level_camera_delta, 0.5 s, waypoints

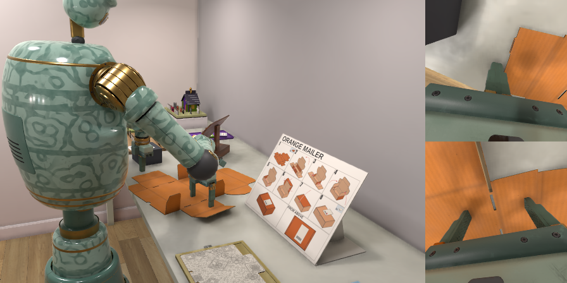R -24 642 1331, 0 100 1, 65 0 -76, 100. L -298 634 1607, -2 100 2, 66 3 -75, 0. Base. Camera 1456, 1 30 96, 100 -3 0

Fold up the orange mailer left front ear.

R499510500501500501499 L505512500500501500500 B500500500
